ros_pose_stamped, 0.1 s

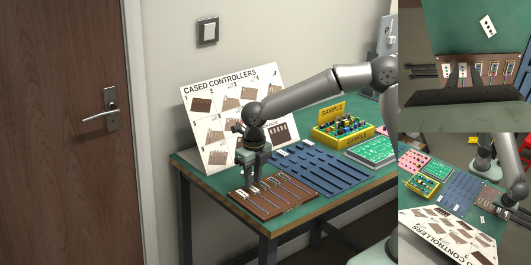R 431 283 39, 1 -1 -100, 7 -100 1, 28. Camera -548 1130 857, 74 -50 -45, -56 -83 -2
pose: {position: {x: 0.4312, y: 0.2833, z: 0.0387}, orientation: {x: 0.999, y: 0.035, z: 0.004, w: 0.006}}
gripper: {position: 0.0280}

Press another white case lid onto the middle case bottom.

pose: {position: {x: 0.4720, y: 0.2594, z: 0.0417}, orientation: {x: 0.988, y: 0.157, z: 0.002, w: 0.000}}
gripper: {position: 0.0279}
